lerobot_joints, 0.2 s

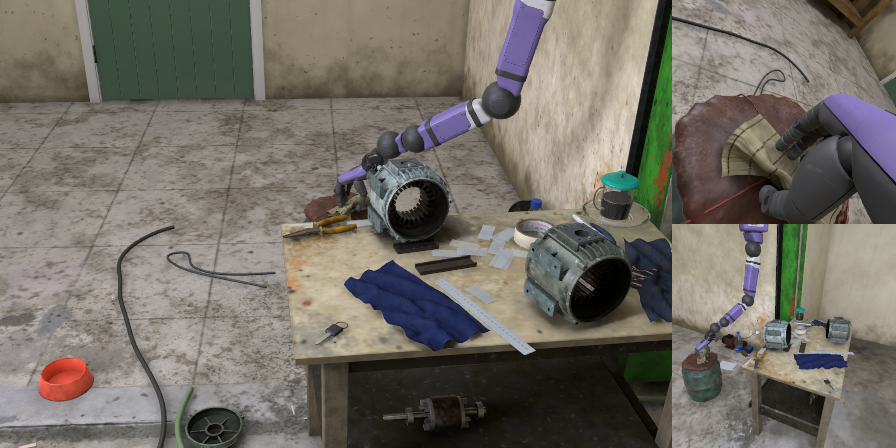R joints -21 4 63 7 -30 5, 439 155 347, 0 0 -100, 98 18 0, 39, tips 15 21 122, 21 75 123, 4 74 123, -13 75 119, -28 77 107. Torso joints 39. Base. Camera -800 1798 1395, 54 -69 -48, -79 -62 0
{"j1.pos": -21.3, "j2.pos": 4.0, "j3.pos": 62.9, "j4.pos": 7.3, "j5.pos": -30.1, "j6.pos": 5.1, "grip.pos": 42, "thumb_x.pos": 15.1, "thumb_y.pos": 20.6, "thumb_z.pos": 121.8, "index_x.pos": 20.9, "index_y.pos": 74.6, "index_z.pos": 122.9, "middle_x.pos": 3.6, "middle_y.pos": 74.4, "middle_z.pos": 122.6, "ring_x.pos": -12.8, "ring_y.pos": 75.3, "ring_z.pos": 119.2, "little_x.pos": -27.9, "little_y.pos": 76.9, "little_z.pos": 107.4, "t1.pos": 39.2, "forward.pos": 0.0, "left.pos": 0.0, "turn_left.pos": 0.0}

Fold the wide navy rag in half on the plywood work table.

{"j1.pos": -21.2, "j2.pos": 0.1, "j3.pos": 72.5, "j4.pos": 6.9, "j5.pos": -31.6, "j6.pos": 6.7, "grip.pos": 42, "thumb_x.pos": 15.2, "thumb_y.pos": 20.8, "thumb_z.pos": 121.8, "index_x.pos": 21.0, "index_y.pos": 75.3, "index_z.pos": 123.1, "middle_x.pos": 3.6, "middle_y.pos": 74.5, "middle_z.pos": 122.6, "ring_x.pos": -12.8, "ring_y.pos": 75.4, "ring_z.pos": 119.2, "little_x.pos": -28.4, "little_y.pos": 76.5, "little_z.pos": 107.2, "t1.pos": 39.3, "forward.pos": -0.1, "left.pos": 0.1, "turn_left.pos": 0.0}
